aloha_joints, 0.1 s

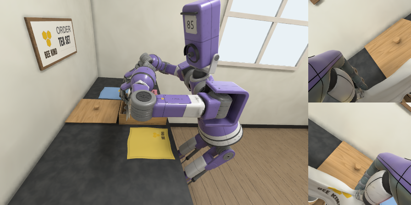R joints 87 69 -42 131 63 -89 52, 464 -253 232, 0 0 -100, 100 -1 0, 0, tips 11 46 122, 17 57 126, 4 59 123, -12 53 122. L joints 117 11 -78 111 55 -105 91, 464 -71 232, 0 0 -100, -100 0 0, 0, tips 12 -44 122, 21 -52 126, 3 -55 124, -13 -48 122. Torso joints 410. Base. Camera 399 690 648, -11 -87 -49, -99 7 10
[2.037, 0.199, -1.370, 1.945, 0.966, -1.831, 1.591, 0.00, 0.012, -0.044, 0.122, 0.021, -0.052, 0.126, 0.003, -0.055, 0.124, -0.013, -0.048, 0.122, 1.512, 1.212, -0.734, 2.280, 1.107, -1.554, 0.916, 0.00, 0.011, 0.046, 0.122, 0.017, 0.057, 0.126, 0.004, 0.059, 0.123, -0.012, 0.053, 0.122, 0.410, 0.000, 0.000, 0.000]

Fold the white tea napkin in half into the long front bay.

[2.040, 0.194, -1.369, 1.952, 0.967, -1.839, 1.599, 0.00, 0.018, -0.067, 0.111, 0.019, -0.032, 0.117, 0.004, -0.050, 0.122, -0.013, -0.048, 0.122, 1.508, 1.226, -0.728, 2.290, 1.113, -1.548, 0.919, 0.00, 0.018, 0.069, 0.110, 0.020, 0.037, 0.118, 0.005, 0.057, 0.122, -0.012, 0.053, 0.122, 0.410, -0.009, -0.004, 0.000]
